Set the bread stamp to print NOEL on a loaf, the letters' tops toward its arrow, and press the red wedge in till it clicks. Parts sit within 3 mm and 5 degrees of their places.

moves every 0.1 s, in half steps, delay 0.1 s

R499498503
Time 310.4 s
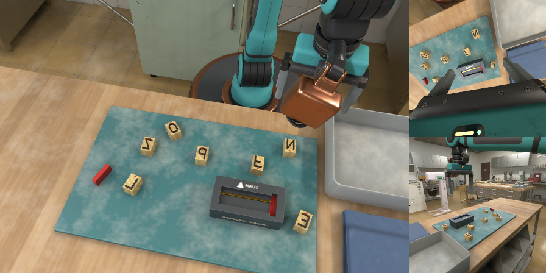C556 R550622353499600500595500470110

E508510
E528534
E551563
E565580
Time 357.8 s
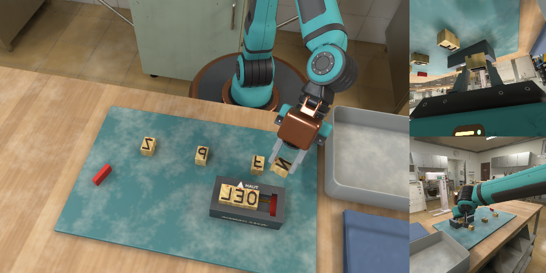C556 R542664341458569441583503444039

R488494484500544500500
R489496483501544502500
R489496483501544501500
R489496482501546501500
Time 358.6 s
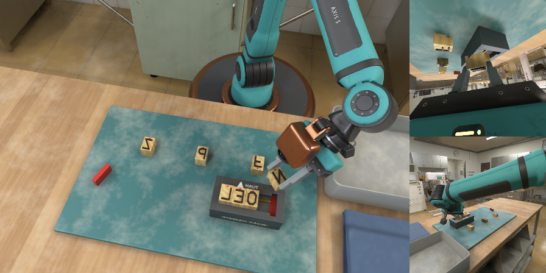C556 R538663334432569474539504408039

R489496485502544501500
R488496484502546501500
R487496483500546500500
R488498482500544500500
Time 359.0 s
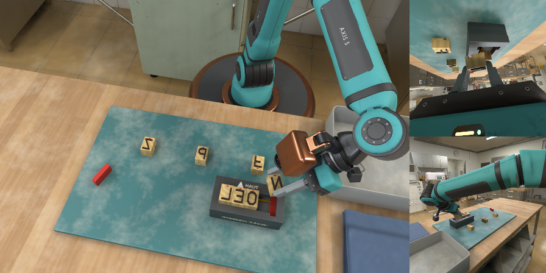C556 R536663331427569496511505401039

R487498483502542500500
R486500482502538500500
R485508481502528500500
R487514481500516502500
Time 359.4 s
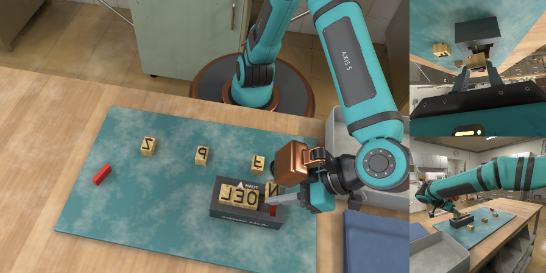C556 R534663327429569515484505401039

R492512489
hold
hold
hold
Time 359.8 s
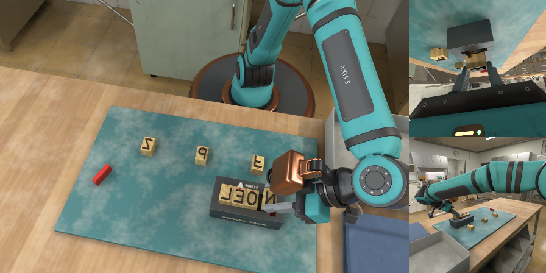C556 R533666324429568518480505402039

hold
hold
R496496503
hold
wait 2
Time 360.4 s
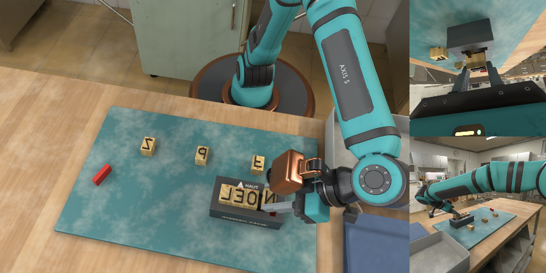C556 R533666324429568518480505402039

R498498502
R496502503
R495506503
R493508506
R493508504
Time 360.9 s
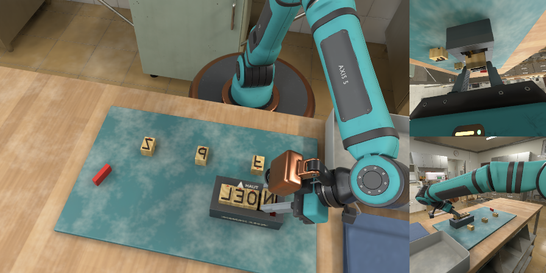C556 R532667325429568518480505402039

R494504501
R496502499
R498502500496500499500
R499504504494500499500
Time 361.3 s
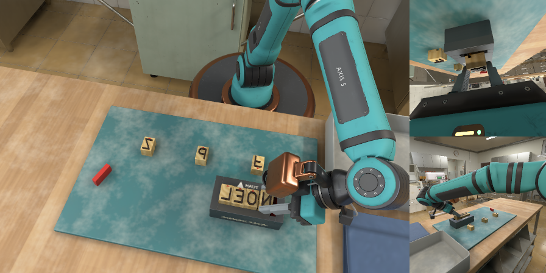C556 R531668324429568518480505402039

R497508505492500502500
R497510505492500502500
R497510505
R495508505
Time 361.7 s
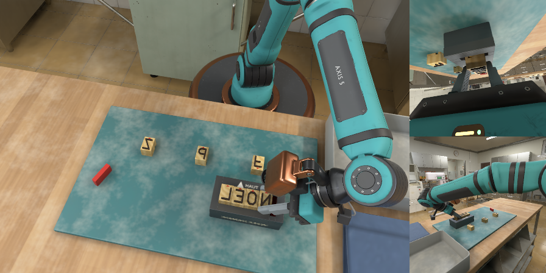C556 R531670325429569515480501402039

R496506503
R496502503
hold
hold
R498498502500500500500
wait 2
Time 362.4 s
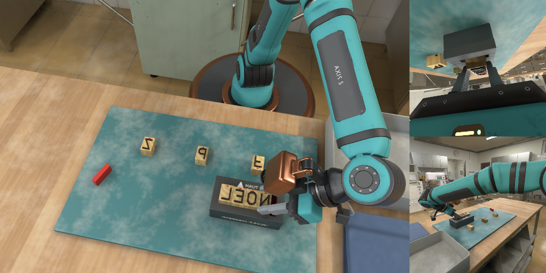C556 R531671325429568514480500402039

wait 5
R498498502500500500519
hold
hold
hold
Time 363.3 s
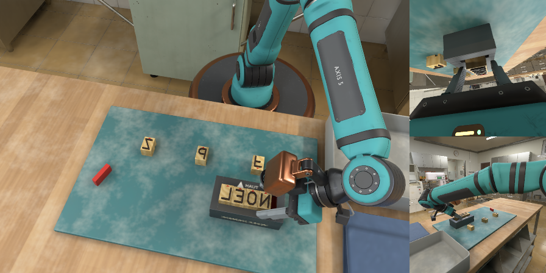C556 R531671325428568514480500402058

R498494502500500500512
R498474502
R493454504
R458450513500504500500
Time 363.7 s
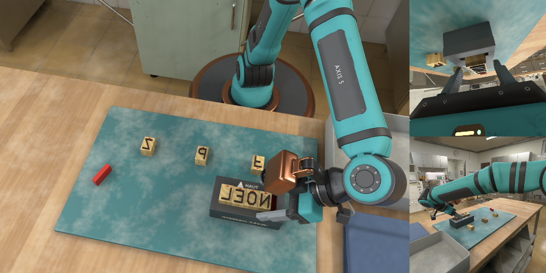C556 R531669325428568515480500402070

R417462523500508500500
R386482530500512500500
R376494532500514500500
R374504533500514502500
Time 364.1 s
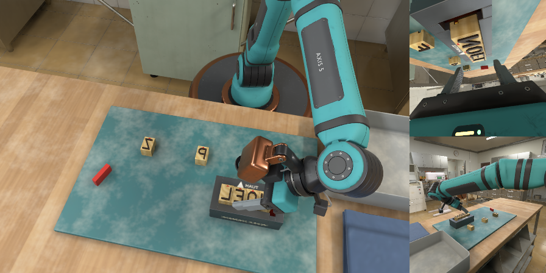C556 R516663329430569518475500403070

R372508533501514502500
R374508533501514502500
R374508534501514502500
R374510533499514503500
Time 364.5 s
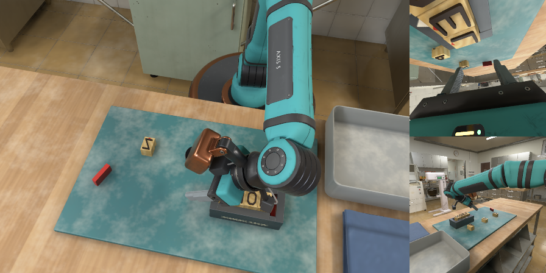C556 R492664334431568525466501406070

R374510534499514503500
R375510533501514502500
R374508532501514502500
R375510531501514502500
